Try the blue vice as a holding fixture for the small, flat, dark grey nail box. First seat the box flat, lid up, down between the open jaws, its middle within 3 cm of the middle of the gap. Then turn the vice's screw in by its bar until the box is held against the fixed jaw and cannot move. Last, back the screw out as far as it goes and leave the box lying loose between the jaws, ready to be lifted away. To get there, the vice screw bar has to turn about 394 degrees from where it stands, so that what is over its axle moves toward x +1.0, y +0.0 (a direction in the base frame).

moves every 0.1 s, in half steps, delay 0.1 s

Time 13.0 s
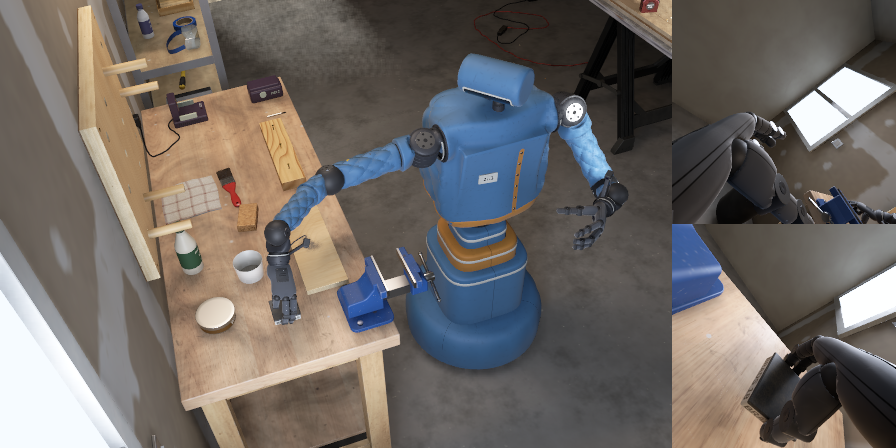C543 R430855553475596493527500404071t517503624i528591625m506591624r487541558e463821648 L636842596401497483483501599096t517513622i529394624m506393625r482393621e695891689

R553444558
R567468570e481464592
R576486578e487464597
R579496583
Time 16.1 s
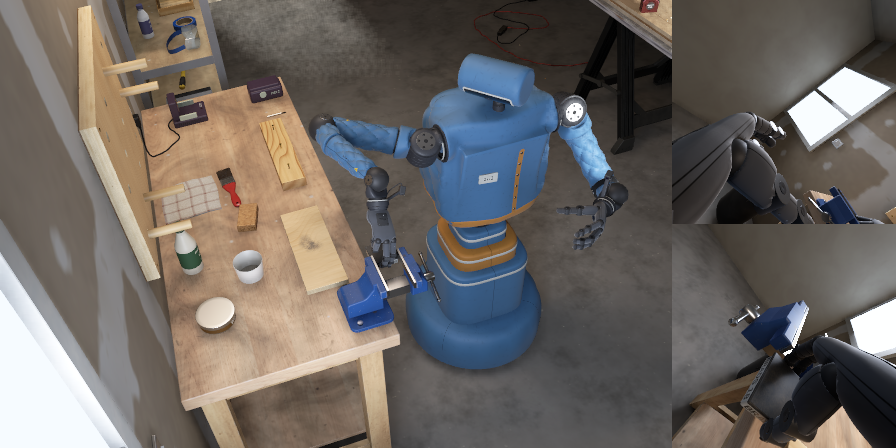C543 R500853589476597494527501404071t517503624i528591625m506591624r487542557e460803679 L636842596401497483483501599096t517513622i529394624m506393625r482393621e695892689

R514496462
R514496462
R513496460
R513496460
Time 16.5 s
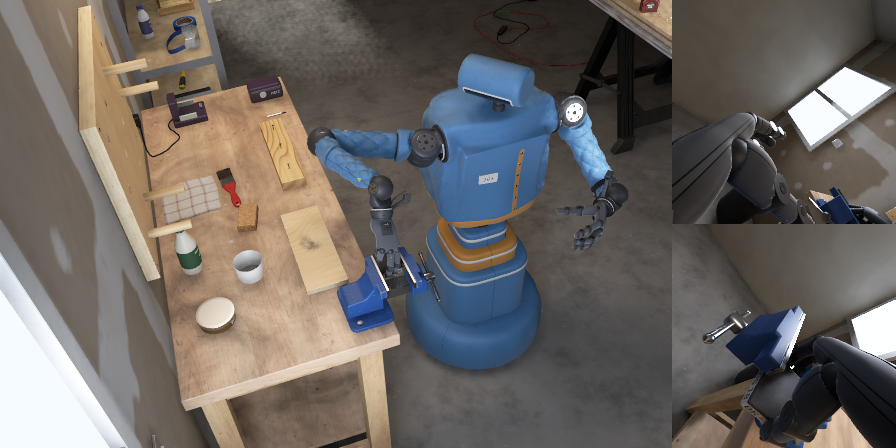C543 R502853581476597494527501404071t517503624i528591625m506591624r487542557e460806670 L635842596401497483483501599096t517513622i529394624m506393625r482393621e695892689

R514496462
R514498462
R512498466
R509500471
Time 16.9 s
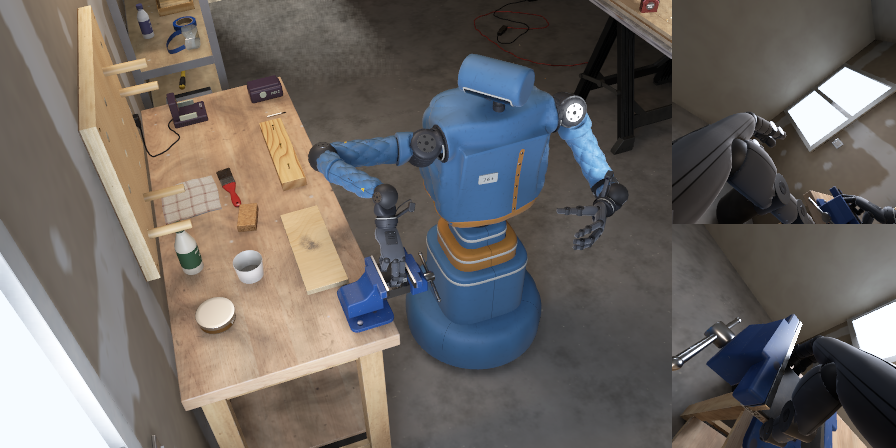C543 R505853572476597494527501404071t517503624i528591625m506591624r487542557e460813659 L636842596401497483483501599096t517513622i529394624m506393625r482393621e695892689

R506504485
R505508496
R501504502
hold
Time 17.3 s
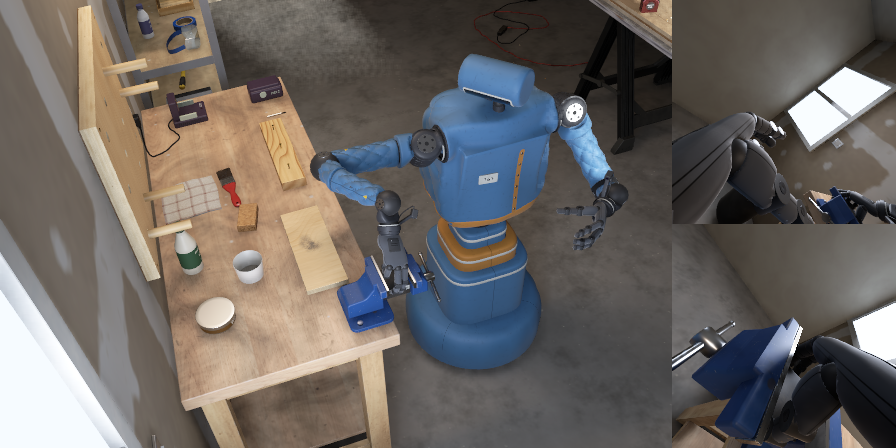C543 R506855568476597494527501404071t517503624i528591625m506591624r487542557e461816654 L635842596401497483483501599096t517513622i529394624m506393625r482393621e695892689

hold
Rt501511500i500494500m500495500r500501499 L472502503500506497500
Rt500504500i500498500m500498500r500501500 L440504503502510493500
Rt500499500i500501500m500501500r500499500 L415504503504514489500
